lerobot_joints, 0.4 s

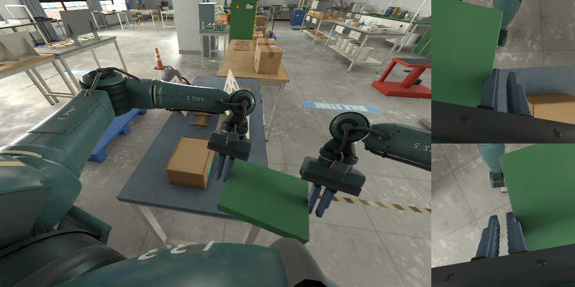R joints 91 33 -99 99 -65 94 65, 364 -123 197, -47 0 -88, 2 100 -2, 12. L joints 90 33 -97 99 -66 96 65, 363 119 204, -47 2 -88, 1 100 2, 12. Torso joints 450. Base. Head 23 43. Camera 105 32 583, 68 28 -68, 39 -92 0
{"right_j1.pos": 91.0, "right_j2.pos": 33.4, "right_j3.pos": -99.4, "right_j4.pos": 98.6, "right_j5.pos": -65.1, "right_j6.pos": 93.7, "right_j7.pos": 65.4, "right_grip.pos": 11, "left_j1.pos": 90.1, "left_j2.pos": 32.5, "left_j3.pos": -96.8, "left_j4.pos": 98.6, "left_j5.pos": -65.9, "left_j6.pos": 96.1, "left_j7.pos": 65.4, "left_grip.pos": 11, "t1.pos": 449.8, "forward.pos": 0.0, "left.pos": 0.0, "turn_left.pos": 0.0, "pan.pos": 22.8, "tilt.pos": 42.9}

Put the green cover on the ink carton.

{"right_j1.pos": 91.0, "right_j2.pos": 33.2, "right_j3.pos": -99.0, "right_j4.pos": 98.7, "right_j5.pos": -64.8, "right_j6.pos": 92.7, "right_j7.pos": 65.8, "right_grip.pos": 13, "left_j1.pos": 89.9, "left_j2.pos": 32.0, "left_j3.pos": -96.4, "left_j4.pos": 98.4, "left_j5.pos": -65.4, "left_j6.pos": 95.3, "left_j7.pos": 65.3, "left_grip.pos": 13, "t1.pos": 449.8, "forward.pos": -1.9, "left.pos": 6.6, "turn_left.pos": 1.5, "pan.pos": 22.8, "tilt.pos": 42.9}
